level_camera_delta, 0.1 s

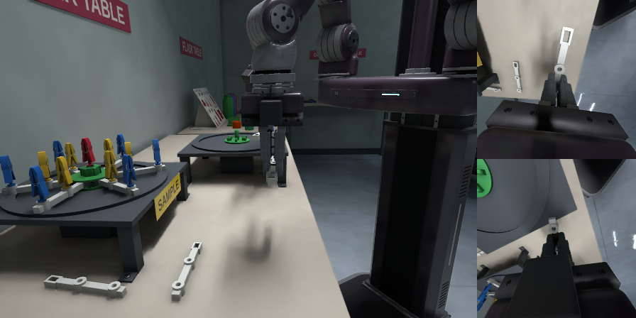R 68 125 744, -1 100 0, 93 1 -37, 10. L 54 144 459, 0 100 0, 98 -1 -18, 10. Base. Camera 291, -1 27 96, 100 3 0

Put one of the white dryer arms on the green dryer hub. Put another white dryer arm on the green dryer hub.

R500500500500500500490 L500500500500500500490 B509507439
